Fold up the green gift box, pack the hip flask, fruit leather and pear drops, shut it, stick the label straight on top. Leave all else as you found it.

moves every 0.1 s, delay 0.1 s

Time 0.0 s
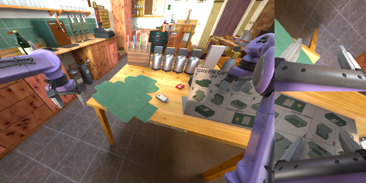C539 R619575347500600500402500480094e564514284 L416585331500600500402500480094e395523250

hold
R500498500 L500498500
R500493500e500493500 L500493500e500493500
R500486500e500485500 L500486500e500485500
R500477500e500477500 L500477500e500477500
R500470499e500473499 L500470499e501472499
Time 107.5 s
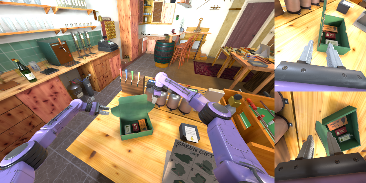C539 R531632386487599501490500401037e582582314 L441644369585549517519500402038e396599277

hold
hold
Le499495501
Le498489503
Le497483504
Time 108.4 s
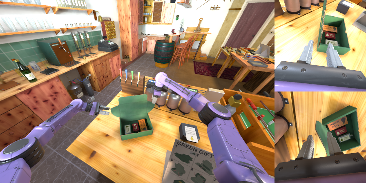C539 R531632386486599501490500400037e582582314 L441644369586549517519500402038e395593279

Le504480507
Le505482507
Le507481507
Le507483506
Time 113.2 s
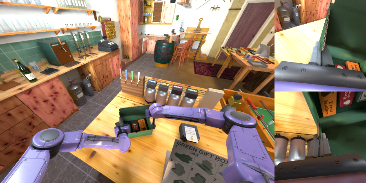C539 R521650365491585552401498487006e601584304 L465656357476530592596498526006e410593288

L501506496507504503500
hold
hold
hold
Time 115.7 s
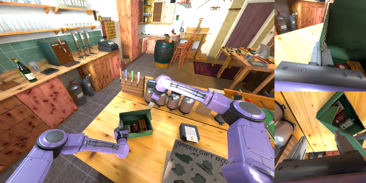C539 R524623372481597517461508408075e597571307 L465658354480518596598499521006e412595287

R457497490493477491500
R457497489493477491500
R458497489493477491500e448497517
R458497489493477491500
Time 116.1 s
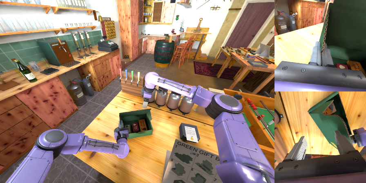C539 R510622369488599505486503401075e582569314 L465658354480518596598499521006e413595287

R458497490493477492500
R460499488494478492500
R473508479496484495500
R488519470499491497500e500509501
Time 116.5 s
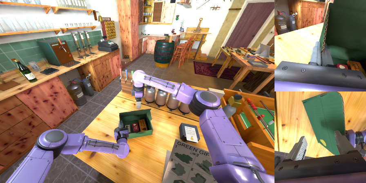C539 R497621366498600495511496401075e565568318 L465658354480518596598499521006e413595287

R500532469502496499500
R505541474503499501500
R503545487506500501500
R501544499510500502500
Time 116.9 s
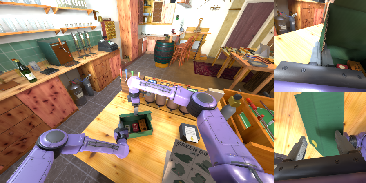C539 R494628358501600495519495402075e565571318 L465659354480517596598499521006e412596288

R499537507516500503500e514519498 Le499499500
R499529511521500504484e518517496
R499522513524500505500
R499517514525500505469
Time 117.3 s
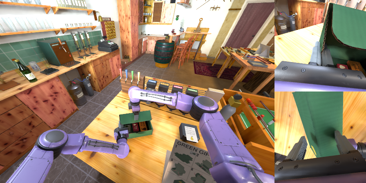C539 R494640358499600508519508402070e570577318 L465658355480518596598499521006e413595288

R498513516526500506500
R497508517525500506497
R497506513519500504500
hold
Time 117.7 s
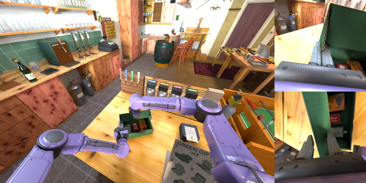C539 R493644362493594534518535408037e575579317 L465658355480518596598499521006e413595288

hold
R500502503503501501463
hold
hold
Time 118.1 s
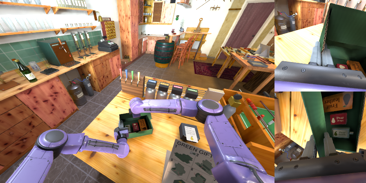C539 R492645363492590542518543412023e576579316 L465658355480518596598499521006e413595288

hold
L502498496500500500520
L505495477
R501501499500501501510 L508491456
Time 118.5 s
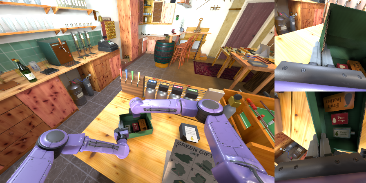C539 R492645364491590543518544412008e576579316 L465658354480517596598499521006e413596288

R503505495501502500507e503504499 L502488441
R505509491503504500516e505507498 L490488436
R506514479 L464493451e474484493
R507517473501502500515 L448497468
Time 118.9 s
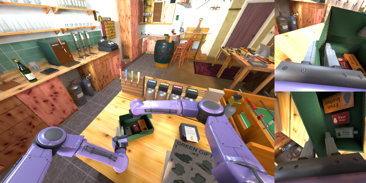C539 R493645362491590543518544412028e577580316 L465656340480518596598499520026e412592288

R506524470 L454499482
R506528471499501500505 L471500491
R505537472
R504545474496500500504
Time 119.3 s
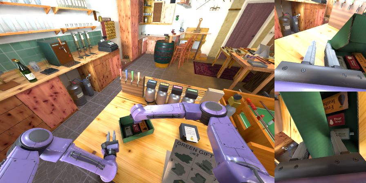C539 R495647356491587548517549415054e580581315 L452655331480517597598499520026e402588285

R502547483e499522498
R500532492497500500500
R501523489490500499500
R503514484483501498507
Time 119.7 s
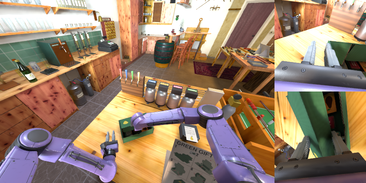C539 R495660349492589545518546413058e580586315 L451655331480517597598499520026e401588285

R503512482476501497500
R503515482473500496500e492503502
R503517484473500495500e486507503
R502517487473500495500e483510503
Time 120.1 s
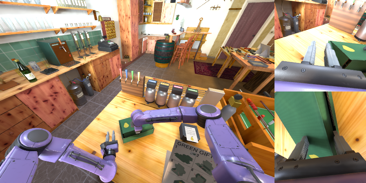C539 R497664344496597524519524405066e578586314 L451655331480517596598499520026e402588284

R500513492476500496500
R500511494479500497500
R499508496
R499507497491500499500
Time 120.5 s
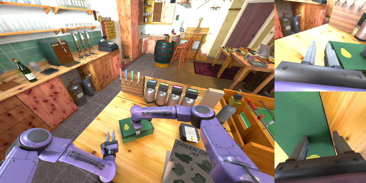C539 R497668343500600500519500402066e573589316 L451655331480517596598499520026e402588284

hold
hold
hold
hold
hold
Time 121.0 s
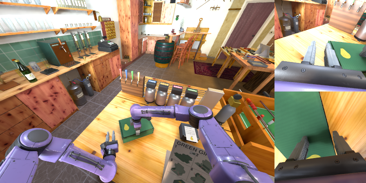C539 R497668343501600496519496402065e571589316 L451655331480517596598499520026e401588285

R500504497
L499500500
L499499499
hold
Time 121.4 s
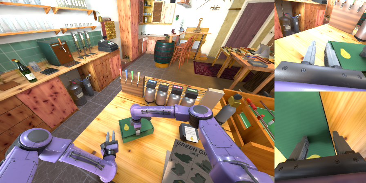C539 R497668343501600496519496402065e571589316 L451655331480517596598499520026e401588285

hold
hold
R504485496497502500464
R509469494495504499500e511485500
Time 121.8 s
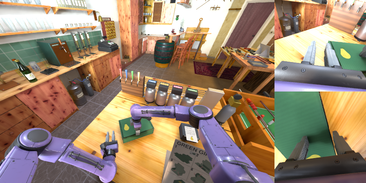C539 R497668343501600496519496402066e571589316 L451655331480517596598499520026e401587284

R521465493492509498500
R531474489488514497500
R540487487486519496500
R544493486485522495500
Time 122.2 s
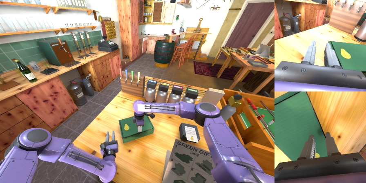C539 R502660340502599489512489401029e576584316 L451654331480517596598499520026e402587284

R546496486486523495500e531496489
R546496486487524496500
R546497486488524497500
R546497487489525497500
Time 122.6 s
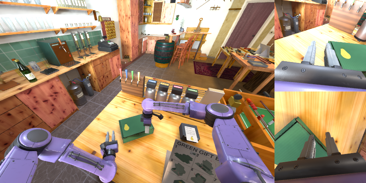C539 R517658335501596472484473405029e586582312 L451654331480517596598499520026e402587284

R546497487491525498500
R546498487492526499500
R545498487493526501500e543500468
R544499488494526503500
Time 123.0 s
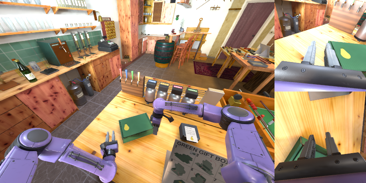C539 R530657332495593464461465415029e598580306 L451655331480517596598499520026e401587284

R544500489495525505500
R543499490497525506500
R541499490498525508500
R540499490498525510500
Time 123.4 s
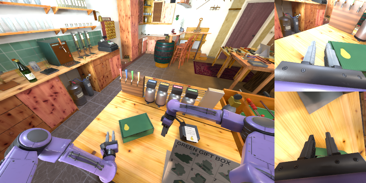C539 R546657328478590463439458433029e612580294 L451654331480517596598499520026e401587284

R538499491499524511500
R537499492499523513500
R536499493499522514500
R535499493499522515500
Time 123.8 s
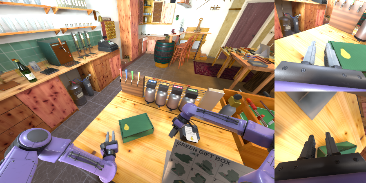C539 R558656325458586470430449451029e622580278 L451654331480517596598499520026e401587284

R534498494500521516500
R534498494500521516500
R533497495500520517500
R532497495499520518500
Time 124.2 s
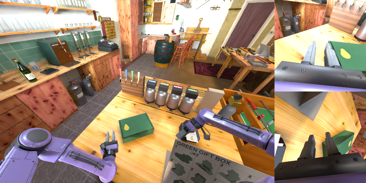C539 R569656323438577482430436468029e628579263 L451654331480517596598499520026e401587284

R531497495499519519500
R531497496499518519500
R531497496499518520500
R531496497499517520500
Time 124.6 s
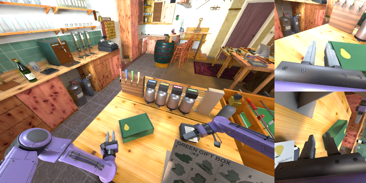C539 R579655322422562496440422483029e629578253 L451654331480517596598499520026e401587284

R530496497498517521500
R530496497498516521500
R530496497497516521500
R531495496497516521500
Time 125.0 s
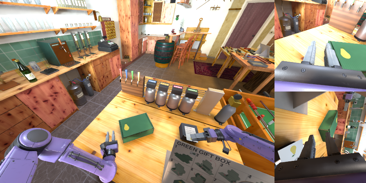C539 R588654321410543510457410494029e630579249 L451654331480517596598499520026e401587284

R531495496496515522500e499502509
R530495497497514521500
R522497498498510515500
hold
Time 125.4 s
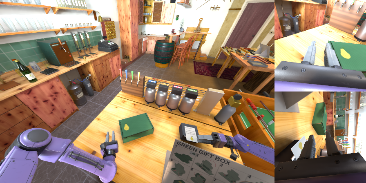C539 R598653320405522524478402503029e630581251 L451655331480517596598499520026e401588285

hold
hold
hold
hold
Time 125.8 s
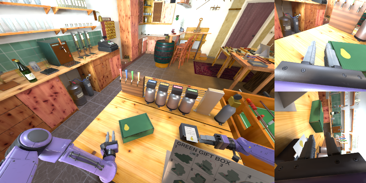C539 R600652319405518527483402504029e629581252 L451655331480517596598499520026e402588284

R501520493499500501500
R502540488
R502551490499499501500e485514559
R500549499
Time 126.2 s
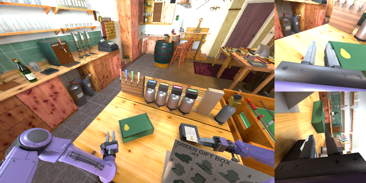C539 R600659317405516527484401505029e629582257 L451655331480517596598499520026e402588285

R497535512
R495521521
R496509519
hold
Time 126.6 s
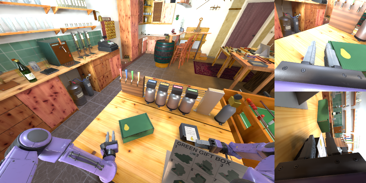C539 R600670320405516526484401505029e623588274 L451655331480517596598499520026e401587284

hold
R500500501500500500470
hold
hold
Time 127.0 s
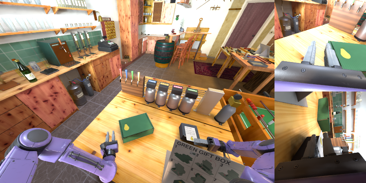C539 R600670322405517526484401505004e622589277 L451655331480517596598499520026e401587284

hold
hold
hold
hold
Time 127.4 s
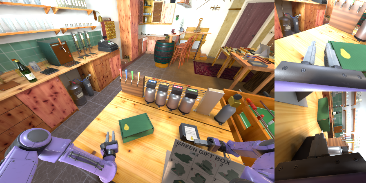C539 R600670322405517526484401505000e622589277 L451655331480517596598499520026e401587285

R500477501 L505501508493504500521
R497456501 L511503516486509500500
R485445504500498498500 L516503521480512500500
R469451505500495496500 L518503521478514500500
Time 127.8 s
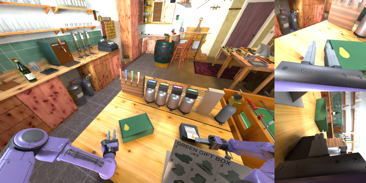C539 R600663323405517526484401506000e624585272 L453655333484525596599501516026e399586283

R452465509501492494500 L519503519477515500500
R440479513501490493500 L518503519477516499500
R433488516501489492500 L517504518478516499500
R429492517501488492500 L517503516478517498500
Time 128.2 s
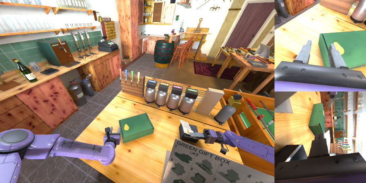C539 R585652326404522518478402504000e629582256 L459656340499548588600504499047e393581281

R429493516501488492500 L517502512479518498500
R428493515501488492500 L517501508479518498500
R429494515501489492500 L516500507480519498500
R429494515500489492500 L516500506481519498500
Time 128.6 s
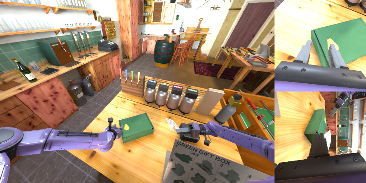C539 R562650331405530505470405500000e628581262 L464657344515566573598500480047e391575278

R429494516500489492500 L517500506482520497500
R430494515500488492500e479494549 L517500506483521498500
R434495514501489492500e477494548 L516499505485520498500
R440496512501490493500e476494544 L514497505488519499500
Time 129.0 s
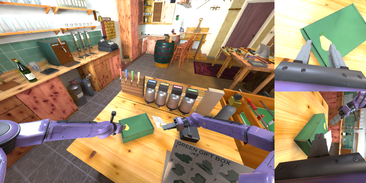C539 R540648336408539493462408495000e623579276 L469658346530579554591493460047e393567279

R444496512501491493500e472494543 L513496506491518499500e527474510
R444495512500491493500 L513496508493519500500e515496508
R441495514500491493500 L514497508494520501500
R436494515500490493500 L516498508495523502500
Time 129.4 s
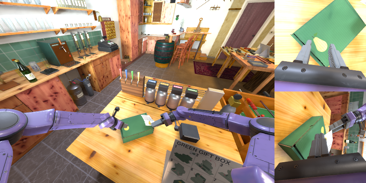C539 R524647339412545485456411490000e614577291 L472657348538583540583488445047e401559283

R434497515501490493500 L516498507496525503500
R444510512501491494500 L516498508498526505500
R459525508501493495500 L516498508500526507500
R480538503500495497500 L515498509502525510500
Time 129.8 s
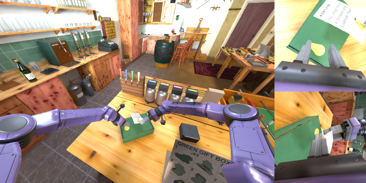C539 R503647344418552475450415484000e600575305 L478656351544587524564488424047e403567285

R496544500 L515498510504525512500
R505542498 L514498510505524513500
R507536497 L512498510505522513500
R508525498 L507497508504515510500
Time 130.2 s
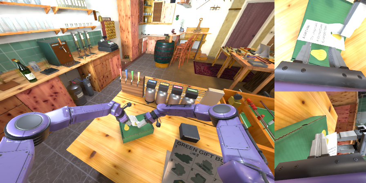C539 R499659344420553472450415483000e590581310 L483656354538591516542498409047e410570289

hold
hold
hold
hold
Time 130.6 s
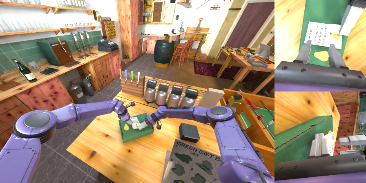C539 R501664344420553472450415483000e590584310 L484655356533593515533503406047e415569291

R500500500
hold
hold
hold
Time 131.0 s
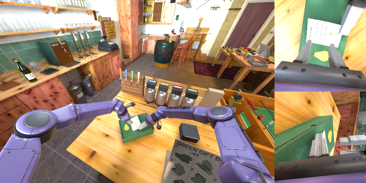C539 R501664344420553472449415483000e590584310 L484655356533593515533503406047e415569291

L501500499
hold
hold
R500500500
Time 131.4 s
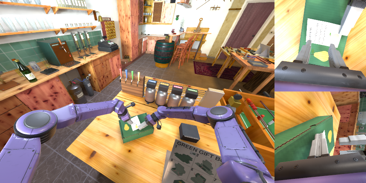C539 R501664344420553472449415483000e590584310 L484656355533593515533503406047e415569291

hold
hold
L511518505498500507500
L522534510496500512500
L523544509496501512500
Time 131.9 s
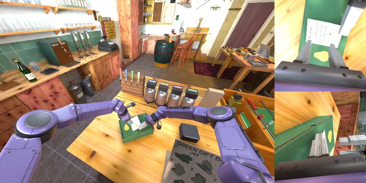C539 R501664344420554472449416483000e590584310 L485656356532594514533503406047e417569291

R501500501500500500516 L516540506
L507527502
L500515500
hold
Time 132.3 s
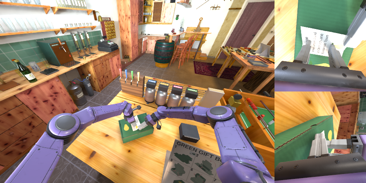C539 R500665344420554472449416483000e589584310 L490668358522597510532503405047e430577294

hold
R501500501
hold
hold
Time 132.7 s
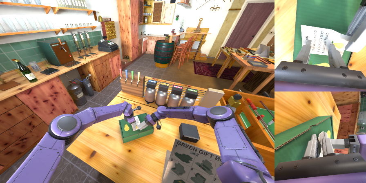C539 R501665344420554472449416483016e590584311 L491669358523597510532503405047e431579295

R501500500500500500500
R503499495
R507500488 L499506501500500502500
R511499479 L499507501498499506500
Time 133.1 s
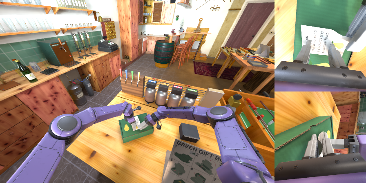C539 R501664344420554472449416483016e590584311 L491669359522597510532503405047e431579295

R515498473e527495484 L499508501496499512500
R522495476e529494482 L499509501494499517500
R526493484e527493482 L499509501494499520500
R521494493 L500508501495500515500
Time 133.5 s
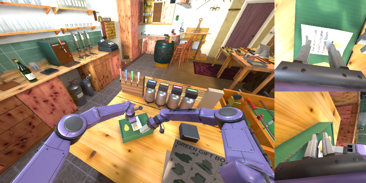C539 R505664337420554473449416483016e597582307 L491669359512599507533503406047e438579295

hold
L500506501499500503500
R500500501
hold
